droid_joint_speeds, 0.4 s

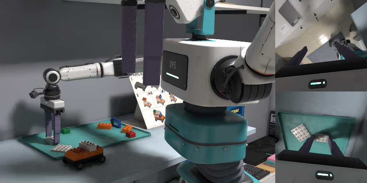R joints 63 67 -68 76 81 -85 -16, 475 -502 28, 0 0 -100, 39 -92 0, 62. L joints -6 133 24 82 132 -107 10, 372 427 428, 0 0 -100, 0 -100 0, 128. Torso joints 389. Base. Camera 537 1010 507, -26 -95 -18, -96 27 2

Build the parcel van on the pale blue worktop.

[0.23, 0.10, 0.14, 0.26, 0.04, -0.40, 0.14, 0.59, 0.00, 0.00, 0.00, 0.00, 0.00, 0.00, 0.00, 0.00, 0.000, 0.000, 0.000, 0.000]
